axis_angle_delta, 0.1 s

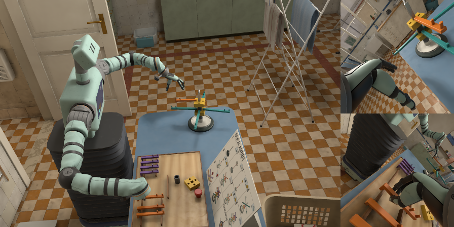R 333 -492 68, 0 0 -100, 0 100 0, 7, tips 13 30 104, 20 50 105, 5 50 105. L 505 241 150, 0 0 -100, -100 0 0, 81, tips 13 10 103, 18 -89 104, 3 -90 105. Base. Camera 556 -1429 1256, -5 79 -61, 99 -2 -10

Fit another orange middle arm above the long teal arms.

right position: 0.4 0.7 0.2; rotation: 0.92 0.37 0.08 0.1; gripper: 0.0; thumb: 0.1 1.4 -0.5; index: -0.1 -0.7 -0.3; middle: 0.0 -0.7 -0.3
left position: 0.0 0.0 0.0
base: 0.0 0.0 0.0
